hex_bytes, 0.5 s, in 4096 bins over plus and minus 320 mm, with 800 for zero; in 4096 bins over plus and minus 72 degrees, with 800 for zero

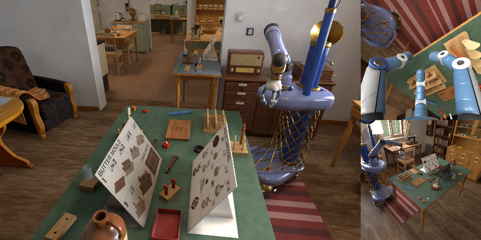R 521 547 1173, 0 100 -1, -95 0 -32, 34, tips 0 -25 147, 22 13 147, -22 12 147. Base. Camera 801, 1 49 87, 100 -1 0

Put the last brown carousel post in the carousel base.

8017EA7FD7FB800800C2E8008008008008008008008008007FD91E730
